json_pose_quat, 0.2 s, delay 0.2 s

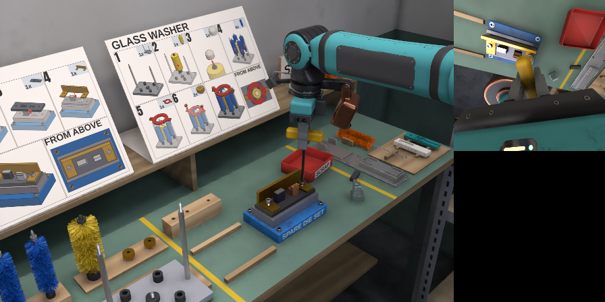R 703 -35 189, 0 0 -100, 52 -86 0, 19. Camera 18 713 749, 69 -53 -50, -62 -78 -4
{"arm": {"position": [0.703, -0.035, 0.189], "rotation": [0.001, 0.963, 0.269, 0.001], "gripper": 0.019}}

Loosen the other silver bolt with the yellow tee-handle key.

{"arm": {"position": [0.704, -0.036, 0.185], "rotation": [-0.001, 0.962, 0.273, 0.000], "gripper": 0.000}}
